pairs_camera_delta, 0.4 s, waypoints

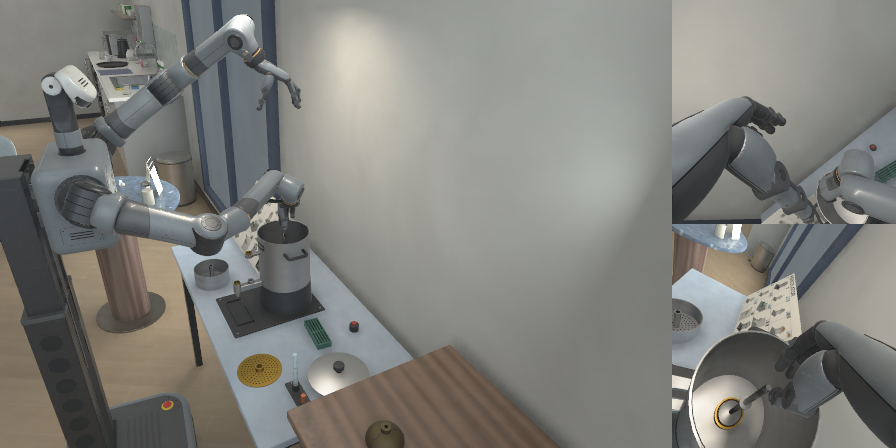R -186 2 1660, -5 86 51, -17 -51 84, 22, tips 17 28 124, 25 66 125, 6 66 124, -13 40 66. L -174 -361 1402, -2 89 46, -93 16 -34, 96, tips 17 13 122, 29 -106 123, 6 -107 125, -18 -107 121. Base. Camera 1115, 2 -89 -46

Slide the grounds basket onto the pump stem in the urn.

R: position x=+0 y=+0 z=+0 rotation rx=+0.0 ry=+0.0 rz=+0.1 grip=-1 thumb thumb_x=+0 thumb_y=+0 thumb_z=+0 index index_x=+0 index_y=+0 index_z=+0 middle middle_x=+0 middle_y=-1 middle_z=+0 ring ring_x=+0 ring_y=+0 ring_z=+0 | L: position x=-1 y=+0 z=+0 | base forward=+8 left=+0 turn_left=+0.0
